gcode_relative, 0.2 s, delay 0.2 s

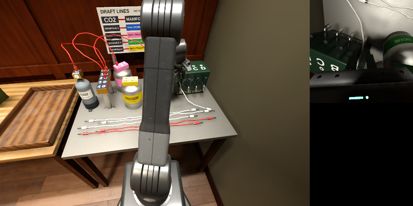R 622 -205 203, 19 -22 -96, -42 86 -29, 21. Base. Head -2 45. Camera -87 -4 697, 71 -3 -71, -4 -100 0

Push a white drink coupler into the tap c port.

G91 G1 X-17.1 Y-20.7 Z-18.8 A-2.1 B5.5 C5.4 S20.6
